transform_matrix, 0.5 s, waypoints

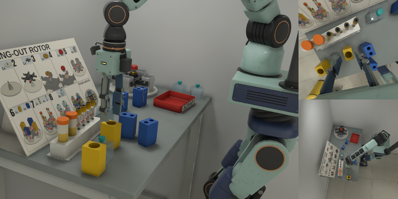R 405 366 117, 0 0 -100, -8 -100 0, 52. Base. Camera -4 1140 468, 33 -88 -33, -92 -38 9
matrix: 0.997 -0.083 -0.003 0.405 -0.083 -0.997 -0.004 0.366 -0.003 0.005 -1.000 0.117; gripper: 0.052
base: 0.000 0.000 0.000

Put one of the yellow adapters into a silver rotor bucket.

matrix: 0.997 -0.080 -0.003 0.404 -0.080 -0.997 0.000 0.364 -0.004 0.000 -1.000 0.095
